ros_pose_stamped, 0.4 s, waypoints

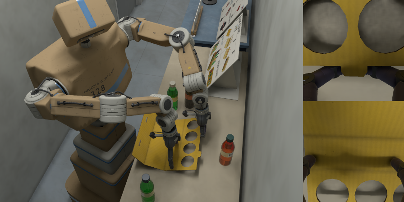R 453 -31 809, 12 5 -99, -34 94 0, 115, tips 0 -66 146, 0 66 147. L 520 135 805, 16 -1 -99, -33 94 -7, 0, tips 0 8 128, 0 -4 128. Base. Camera 811 -699 1916, -40 58 -72, 85 53 -5
right_pose: {position: {x: 0.4528, y: -0.0305, z: 0.8088}, orientation: {x: -0.172, y: 0.983, z: 0.013, w: 0.061}}
right_gripper: {position: 0.1152}
right_thumb: {thumb_x: 0.0000, thumb_y: -0.0662, thumb_z: 0.1461}
right_index: {index_x: 0.0000, index_y: 0.0656, index_z: 0.1470}
left_pose: {position: {x: 0.5202, y: 0.1352, z: 0.8047}, orientation: {x: -0.171, y: 0.982, z: -0.020, w: 0.078}}
left_gripper: {position: 0.0000}
left_thumb: {thumb_x: 0.0000, thumb_y: 0.0083, thumb_z: 0.1277}
left_index: {index_x: 0.0000, index_y: -0.0040, index_z: 0.1277}
base: {forward: 0.0000, left: 0.0000, turn_left: 0.000}

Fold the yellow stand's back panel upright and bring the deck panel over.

right_pose: {position: {x: 0.4575, y: -0.0288, z: 0.7971}, orientation: {x: -0.172, y: 0.983, z: 0.012, w: 0.063}}
right_gripper: {position: 0.1151}
right_thumb: {thumb_x: 0.0000, thumb_y: -0.0659, thumb_z: 0.1461}
right_index: {index_x: 0.0000, index_y: 0.0649, index_z: 0.1468}
left_pose: {position: {x: 0.5249, y: 0.1358, z: 0.7804}, orientation: {x: -0.171, y: 0.982, z: -0.021, w: 0.081}}
left_gripper: {position: 0.0002}
left_thumb: {thumb_x: 0.0000, thumb_y: 0.0093, thumb_z: 0.1301}
left_index: {index_x: 0.0000, index_y: -0.0074, index_z: 0.1309}
